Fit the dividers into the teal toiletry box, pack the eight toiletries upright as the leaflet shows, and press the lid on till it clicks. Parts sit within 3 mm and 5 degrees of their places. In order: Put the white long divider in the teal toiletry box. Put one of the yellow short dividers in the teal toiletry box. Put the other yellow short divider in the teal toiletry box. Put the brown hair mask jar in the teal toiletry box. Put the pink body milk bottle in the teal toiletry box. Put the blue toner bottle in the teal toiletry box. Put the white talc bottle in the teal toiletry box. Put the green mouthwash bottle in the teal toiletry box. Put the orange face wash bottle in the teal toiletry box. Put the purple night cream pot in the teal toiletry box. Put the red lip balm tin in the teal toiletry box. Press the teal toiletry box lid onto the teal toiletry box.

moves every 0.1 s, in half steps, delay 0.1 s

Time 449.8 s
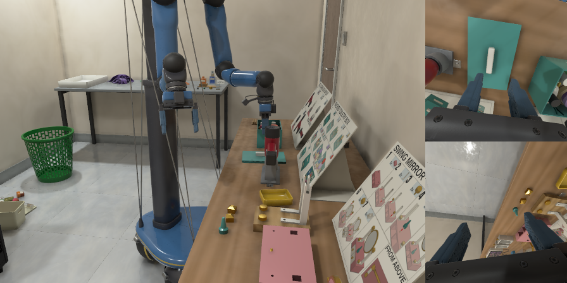C519 R477585528509590457597502524094e458560626 L561617627503600500514500599045e521555697

L498526497
L498508501
hold
hold
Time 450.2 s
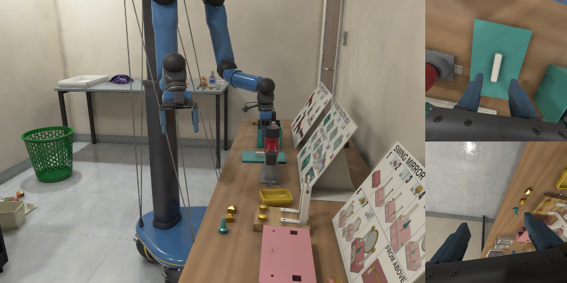C519 R477585528509590457597502524094e458560626 L560623625500600500511500599045e522554694

L500518500
L498538501501500502500
L498550501
L499554498
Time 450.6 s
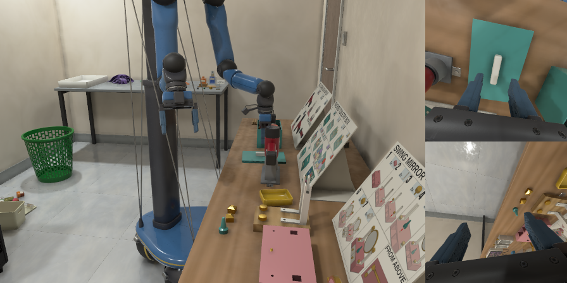C519 R477585528509590458597502524094e458560626 L560627625500600501511499599045e522554694

L497552499
L498546501
L500534500
L500522500
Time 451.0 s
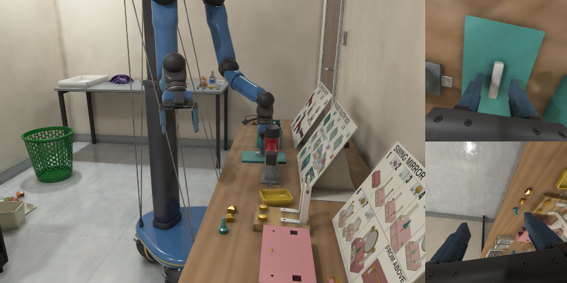C519 R477585528509590457597502524094e458560626 L560638625500600501511499599045e524552690

L500512500
hold
hold
L500498500500500500460
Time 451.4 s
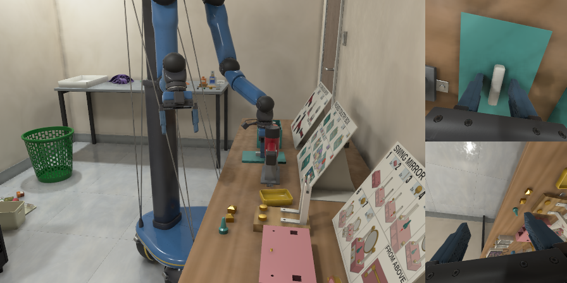C519 R477585528509590457597502524094e458560626 L560642625500600500511500599045e525551689

L500498500500500500460
L500498500500500500460
hold
L500500500500500500466
hold
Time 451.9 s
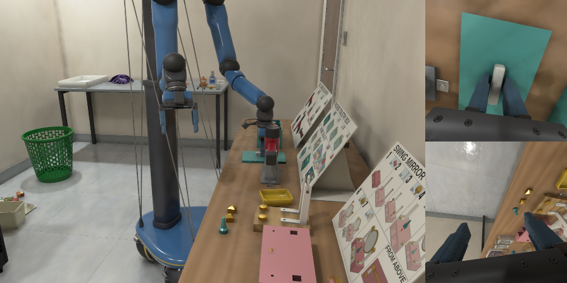C519 R477585528509590458597502524094e458560626 L560641625500600501511499599019e525551689

hold
hold
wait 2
L500478500
L501454502499498498500
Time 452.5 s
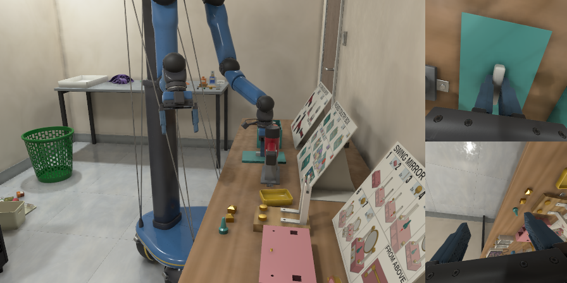C519 R477585528509590458597502524094e458560626 L560641625500600501511499599015e525551689

L504434507499490498500
L509422511498482497500
L515420514496474493500
L518428520495466491500
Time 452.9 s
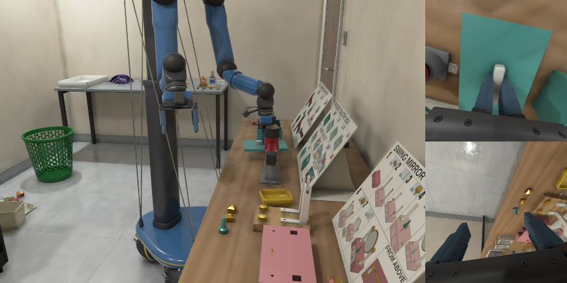C519 R477585528509590458597502524094e458560626 L562626626502600498501502600015e522554695

L520438523496462493500
L520448528495462496500
L520460532495464496500
L520472535494464497500
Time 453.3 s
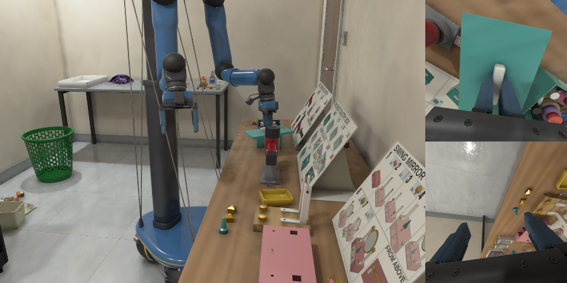C519 R477585528509590458597502524094e458560626 L566613632508600496474506596015e519556701

L520482539495462498500
L519488542496462500500
L518492545495464503500
L520494544496464505500
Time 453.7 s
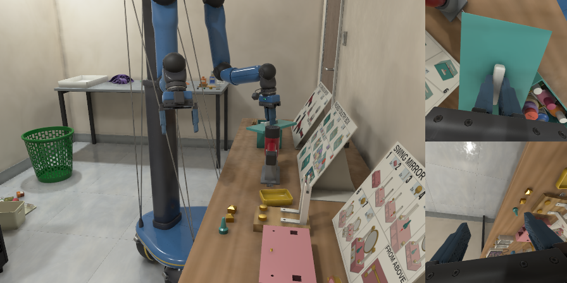C519 R477585528509590458597502524094e458560626 L570609641510599494448510585015e517558707

L518498545498464505500
L518498545498464505500
L518500545500462504500
L518500545501462506500
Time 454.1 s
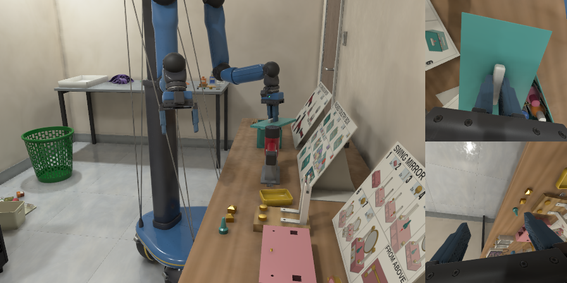C519 R477585528509590458597502524094e458560626 L574609651507600494426509566015e516559712

L518500545501464506500
L518500545501464506500
L518502545503464505500
L518504545503464505500
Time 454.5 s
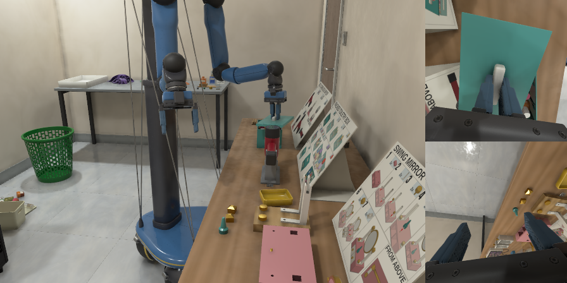C519 R477585528509590458597502524094e458560626 L578609660504600497410505543015e516559714

L516504541503466505500
L514506538502468503500
L512508530502474503500
L508508523502482503500
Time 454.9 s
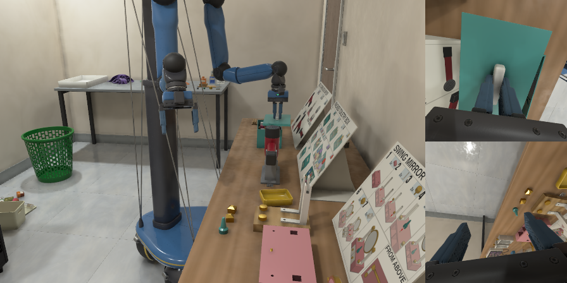C519 R477585528509590458597502524094e458560626 L582610669500600499402501519015e516559716

L504502511503490501500
L502500503
hold
hold
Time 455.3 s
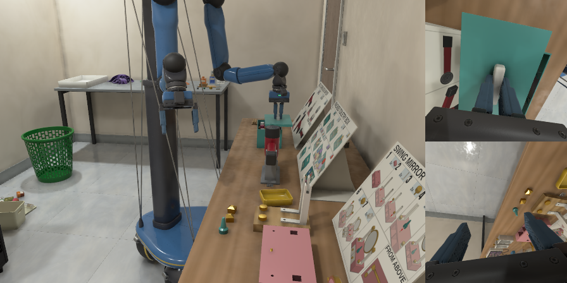C519 R477585528509590457597502524094e458560626 L583611672500600500401500512015e517559716

L486502512
L473506525
L465510531497502499500
L465512531
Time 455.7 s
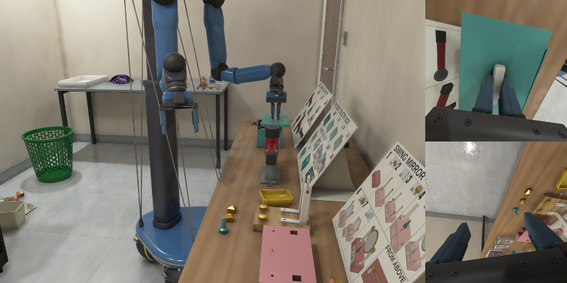C519 R478585528509590458597502524094e458560626 L579612675500600500401500513015e514559718

L473518525500500500500
L484520516
L494518506
L498516501
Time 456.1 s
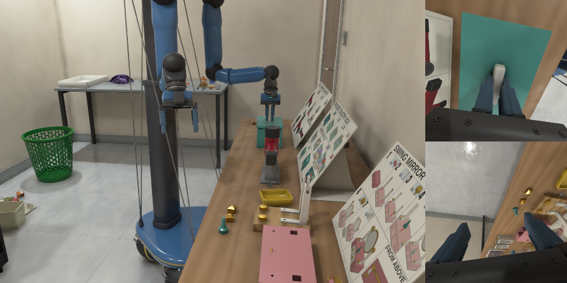C519 R477585528509590457597502524094e458560626 L574616680500600499401500513015e507560722

L500514500
L500512500
L500506500
L500502500
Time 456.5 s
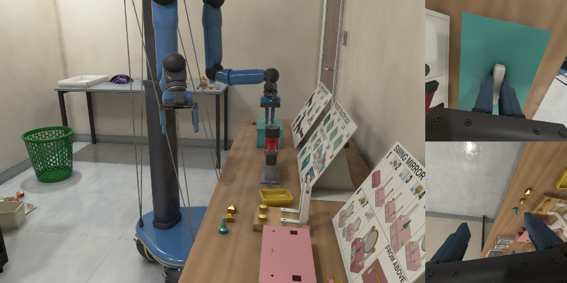C519 R477585528509590457597502524094e458560626 L574619680500600500401500513015e507560723

hold
hold
L499506498
L500512500
L500516500
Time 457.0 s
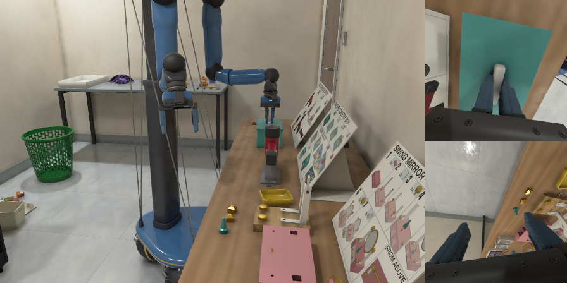C519 R477585528509590457597502524094e458560626 L574619680500600500401500513015e507560722

L500520500
L499520498
L499522498
hold
hold
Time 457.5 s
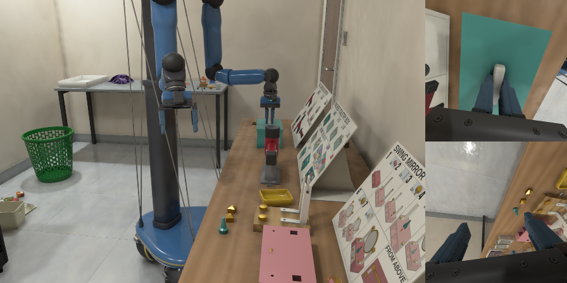C519 R477585528509590457597502524094e458560626 L574619680500600500401500513015e507560722

L499514498
L499506498
L499498498
L499494498
hold
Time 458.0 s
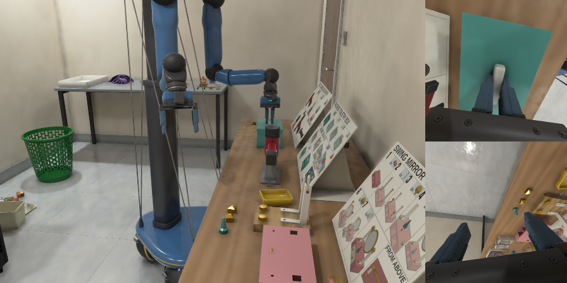C519 R478585528509590457597502524094e458560626 L574619680500600500401500513015e506560723

L499492498
hold
hold
hold
L500496500
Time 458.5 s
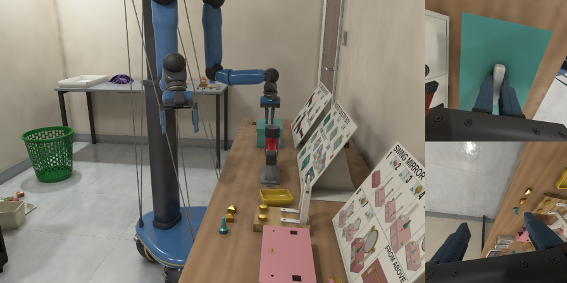C519 R478584528509590457597502524094e458560626 L574619680500600499401500513015e506560723

L500498500
hold
hold
hold
L498498501498500501515
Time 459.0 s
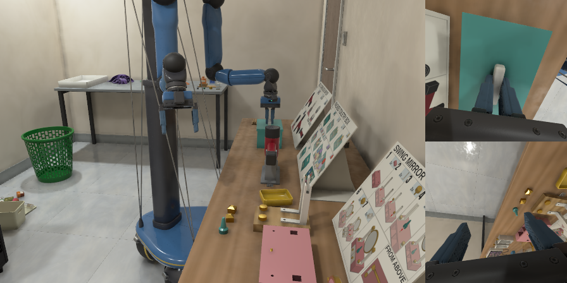C519 R477585528509590457597502524094e458560626 L574619680500600500401500513015e507560723

hold
hold
hold
hold
hold
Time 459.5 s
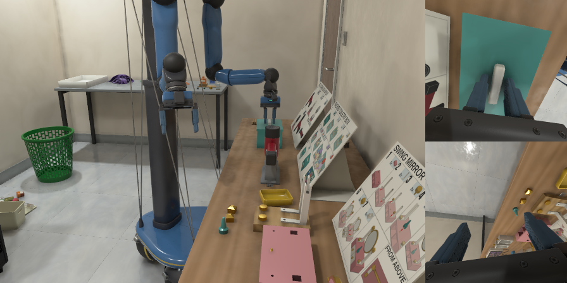C519 R477585528509590457597502524094e458560626 L574619680500600499401500513030e506560723

hold
hold
L500484500
L498466501
L497450502
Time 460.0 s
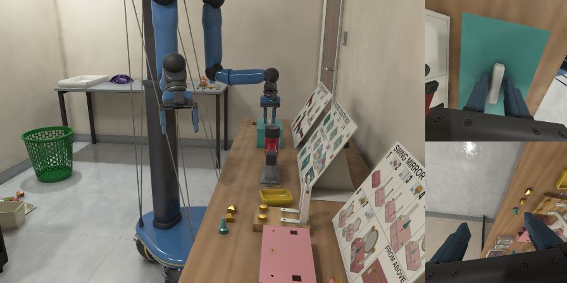C519 R477585528509590458597502524094e458560626 L574618680500600499401500513030e506560723

L490440506498500497500
L475436516495500491500
L459440525493500488500
L455448530492500486500
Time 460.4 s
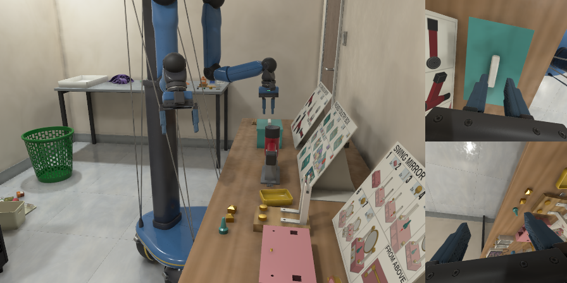C519 R478585528509590458597502524094e458560626 L571605681503600497401504513030e503560725

L457458529492500486500
L463468523494500490500
L472476516495500491500
L486488508
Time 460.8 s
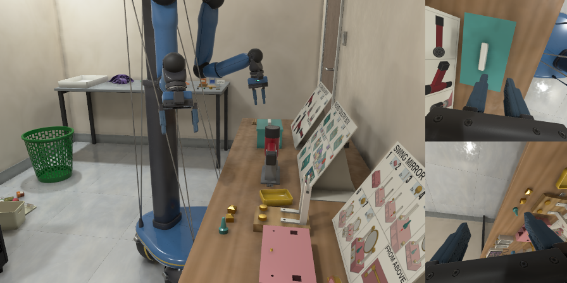C519 R477585528509590457597502524094e458560626 L562596687513599491402514512030e489558734

hold
hold
hold
hold
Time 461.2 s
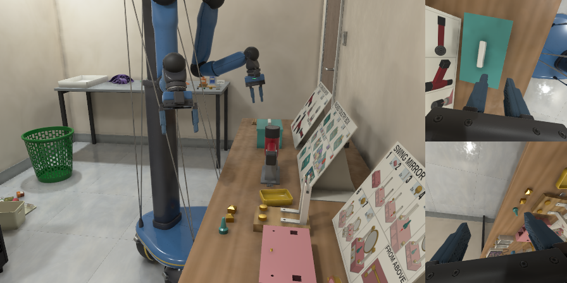C519 R477585528509590458597502524094e458560626 L560594688515598490402516512030e486557735

hold
hold
hold
hold
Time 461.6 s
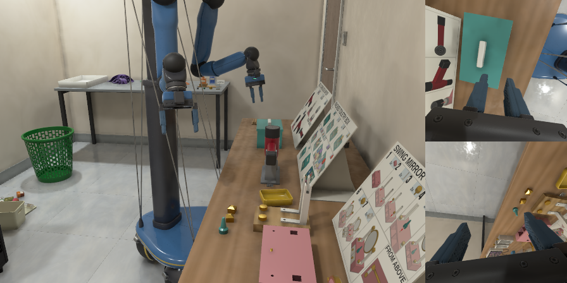C519 R477585528509590457597502524094e458560626 L560594688515598490402516512030e486557735

hold
hold
hold
hold
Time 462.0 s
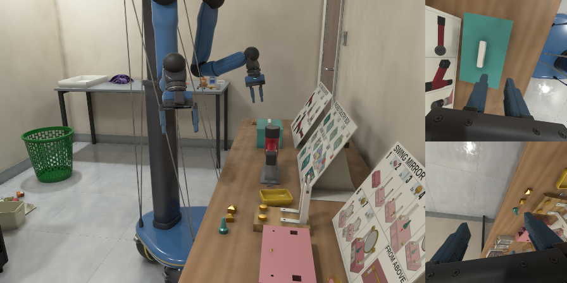C519 R477585528509590457597502524094e458560626 L560594688515598490402516512030e486557735

hold
hold
hold
hold
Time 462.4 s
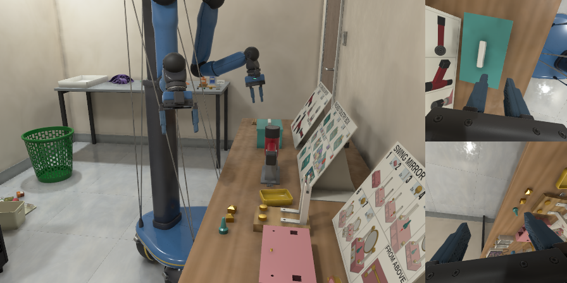C519 R477585528509590457597502524094e458560626 L560594688515598490402516512030e486557735

done
